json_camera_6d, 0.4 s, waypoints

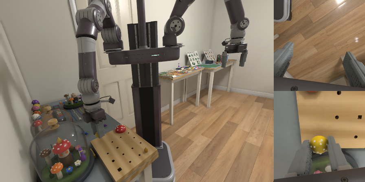R -174 190 558, 8 95 31, 75 15 -65, 32. L 592 -161 758, 8 94 32, 99 -5 -10, 94. Base. Camera 1199, -8 -94 -32
{"right": {"position": [-0.174, 0.190, 0.558], "rotation": [0.658, -0.288, 0.695, 0.748, 0.149, -0.646], "gripper": 0.032}, "left": {"position": [0.592, -0.161, 0.758], "rotation": [0.075, -0.331, 0.941, 0.994, -0.052, -0.098], "gripper": 0.094}, "base": [0.000, 0.000, 0.000]}

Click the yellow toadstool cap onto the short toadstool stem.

{"right": {"position": [-0.191, 0.076, 0.531], "rotation": [0.657, -0.293, 0.694, 0.749, 0.151, -0.645], "gripper": 0.000}, "left": {"position": [0.592, -0.161, 0.758], "rotation": [0.075, -0.329, 0.941, 0.994, -0.053, -0.098], "gripper": 0.094}, "base": [0.000, 0.000, 0.000]}
